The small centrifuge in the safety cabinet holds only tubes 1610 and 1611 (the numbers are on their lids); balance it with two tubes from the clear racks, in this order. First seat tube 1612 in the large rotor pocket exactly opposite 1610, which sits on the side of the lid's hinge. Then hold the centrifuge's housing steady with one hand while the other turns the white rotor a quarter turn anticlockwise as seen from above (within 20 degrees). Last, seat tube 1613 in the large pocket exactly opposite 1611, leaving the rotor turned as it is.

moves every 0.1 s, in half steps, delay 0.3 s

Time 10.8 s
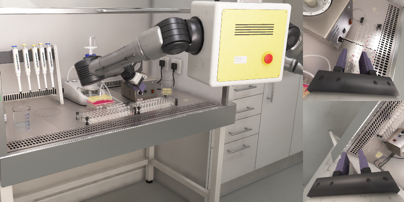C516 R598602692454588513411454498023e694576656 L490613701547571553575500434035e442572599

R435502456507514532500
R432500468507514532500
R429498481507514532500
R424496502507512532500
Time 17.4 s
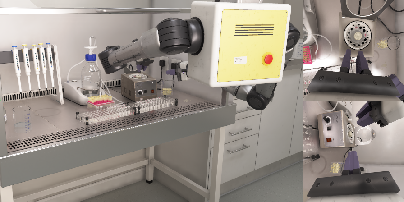C516 R525596726412517543485401508000e631609660 L489593727479583553590496543017e463564630

L503498530496478501500
L503498520497486500500
L500498510500492500500
hold
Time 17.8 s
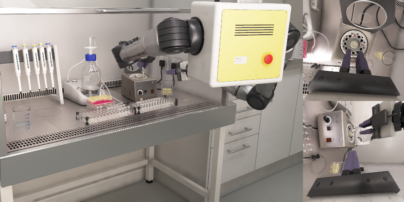C516 R525596726412517543485401508000e631609660 L490592737468585543578498563017e476560641

hold
L495514504
L490528510
L488536511500498500500
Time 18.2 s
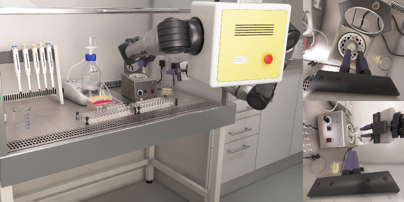C516 R525596726412517543485401508000e631609660 L490591740465585539573498568017e481558644

L490534510
L494530505500498500500
L500524500
L502520499
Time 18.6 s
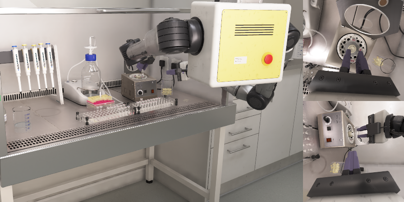C516 R525596726412517543485402508000e631609660 L488596741465585539573498569017e483559644

L502518499
L500516500
L498516501
L497514502
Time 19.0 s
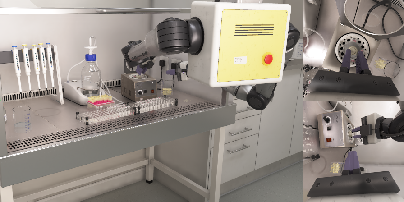C516 R525596726412517543485401508000e631609660 L488601742465585539572498569017e485561644

L498512501
L498506501e501494504
hold
L498500501
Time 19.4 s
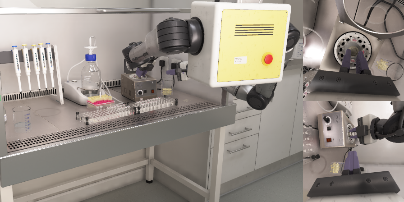C516 R525596726412517543485401508000e631609660 L488605742465585539572498569018e486562644

hold
L500500500500500500508
hold
hold
